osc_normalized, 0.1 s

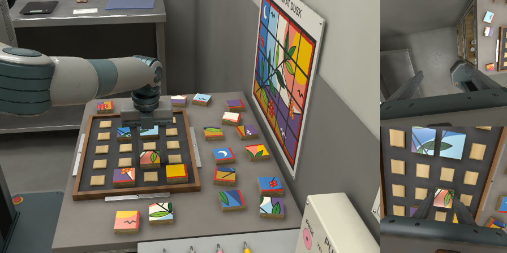R 541 -313 25, -1 0 -100, 100 1 -1, 57. L 527 342 311, 0 0 -100, 0 -100 0, 128. Base. Camera 569 -1169 673, 8 84 -54, 100 -10 0

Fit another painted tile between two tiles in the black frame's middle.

[0.000, 0.000, 0.043, 0.000, 0.000, 0.000, -0.07, 0.000, 0.000, 0.000, 0.000, 0.000, 0.000, -1.00, 0.000, 0.000, 0.000]
